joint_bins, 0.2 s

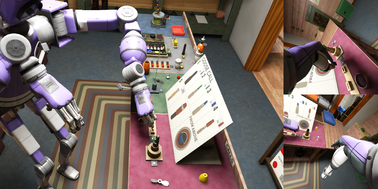R joints 127 57 -69 128 -101 98 -113, 441 -174 287, 0 0 -100, 100 0 0, 96, tips 15 -12 123, 21 106 124, 4 106 125, -13 107 122. L joints 121 45 -113 104 40 -30 26, 606 109 79, 49 13 -86, -50 85 -15, 2, tips 15 -34 125, 16 -58 126, 6 -44 67, -10 -41 59. Torso joints 438. Base. Camera 834 -485 808, -32 67 -67, 87 49 7

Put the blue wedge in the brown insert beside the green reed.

128 128 128 128 128 128 128 255 128 128 128 128 128 128 128 128 128 128 128 128 100 130 156 143 69 110 160 0 128 128 128 128 128 128 128 128 128 128 128 128 128 128 128 128
